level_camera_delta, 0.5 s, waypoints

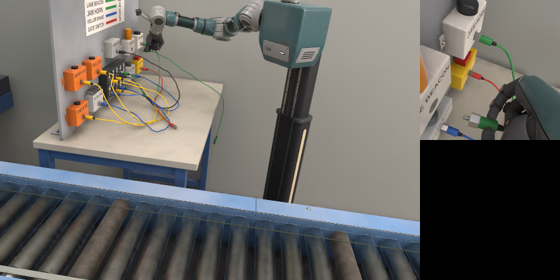R -280 443 1881, -35 93 -9, 18 16 97, 3, tips 18 34 107, 20 57 108, 6 46 62, -10 44 55, -23 43 50. Base. Camera 1486, 4 43 90, 100 -9 0

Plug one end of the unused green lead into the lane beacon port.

R500500499500500500497t501515492i502484489r500500500l500500500 B500500500
